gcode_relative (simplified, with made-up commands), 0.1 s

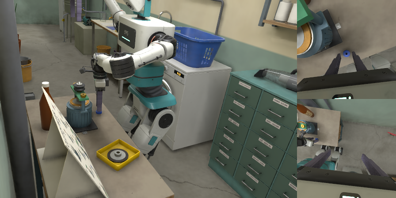R 340 -278 1206, 0 0 -100, 0 -100 0, 128. L 314 83 811, 0 0 -100, -26 -97 0, 47. Base. Camera 699 1192 1432, -47 -77 -43, -87 48 11

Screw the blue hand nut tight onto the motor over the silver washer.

T2 G91 G1 X0.0 Y-0.1 Z-7.1
